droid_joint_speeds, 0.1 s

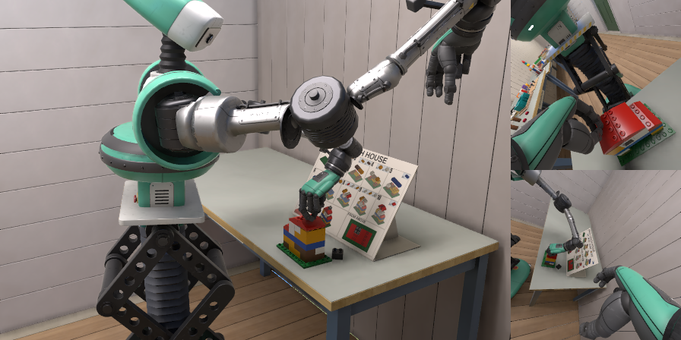R joints 99 43 -47 56 101 -111 -50, 525 -308 1286, 0 1 -100, 27 96 1, 77, tips 15 1 124, 24 93 125, 6 92 125, -10 40 66, -22 39 59. L joints 71 23 -84 80 105 -98 -110, 385 43 899, 0 1 -100, 98 22 0, 0, tips 16 -43 121, 23 -54 124, 6 -54 123, -10 -40 63, -21 -39 57. Torso joints 316. Base. Camera -20 -1161 1426, 19 94 -30, 98 -20 -1

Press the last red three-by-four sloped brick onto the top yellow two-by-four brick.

[0.00, -0.01, 0.00, -0.02, 0.00, 0.00, -0.01, 0.20, 0.000, 0.000, 0.000, 0.000, 0.000, 0.000, 0.000, 0.000, 0.000, 0.000, 0.000, 0.000, 0.000, 0.000, 0.000, -0.04, -0.03, -0.02, -0.06, -0.04, 0.03, -0.04, 0.90, 0.000, 0.000, 0.000, 0.000, 0.000, 0.000, 0.000, 0.000, 0.000, 0.000, 0.000, 0.000, 0.000, 0.000, 0.000, 0.000, 0.000, 0.000, 0.00]
